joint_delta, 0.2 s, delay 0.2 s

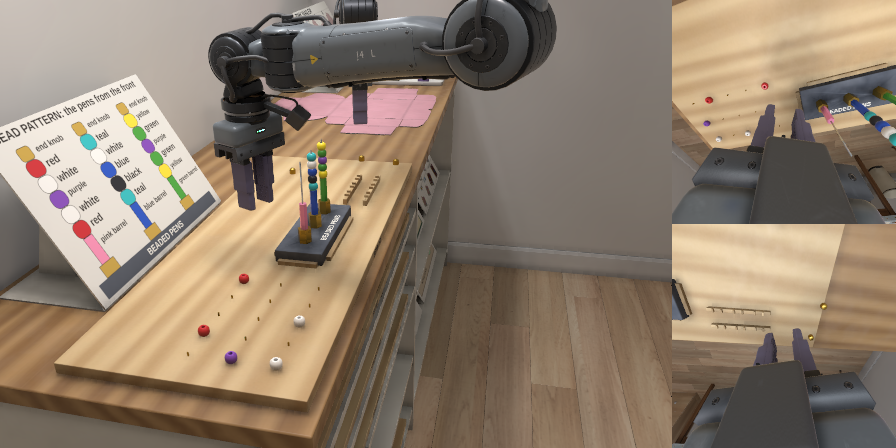R joints -2 48 -27 101 -70 -46 89, 300 -333 149, 0 0 -100, 22 -98 0, 26. L joints -4 1 -22 92 10 -88 -15, 380 115 146, 0 0 -100, -46 -89 0, 27. Torso joints 745. Base. Camera 65 935 502, 21 -88 -42, -98 -21 -4

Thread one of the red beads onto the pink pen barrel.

L519482576380463600462500 B500500500
